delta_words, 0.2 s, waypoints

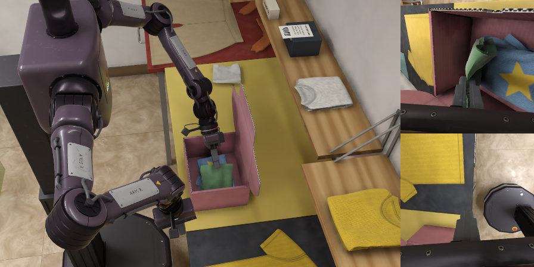R -64 1160 643, 17 99 2, -96 17 -24, 0. L 49 1275 971, 20 74 -64, -11 67 74, 3. Base. Camera 1397, -1 75 66, 100 1 0

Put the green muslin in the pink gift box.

R right 0 tipaway 0 L left 1 down 3 away 10 tipaway 3 tipleft 1 close 2 B500500500
